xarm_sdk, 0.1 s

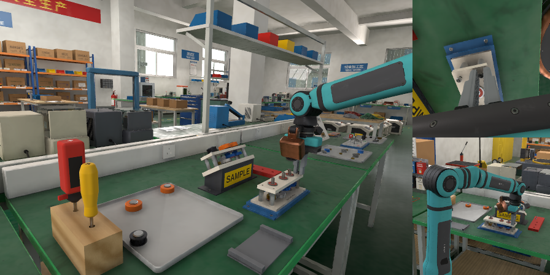R 494 -351 84, 0 0 -100, -94 34 0, 9. Camera 500 513 340, 36 -91 -19, -93 -37 4
arm.set_servo_cartesian([494.0, -351.1, 83.6, -180.0, 0.0, -109.9])
arm.set_gripper_position(70)

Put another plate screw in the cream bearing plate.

arm.set_servo_cartesian([493.3, -350.8, 83.0, -180.1, 0.0, -109.9])
arm.set_gripper_position(168)
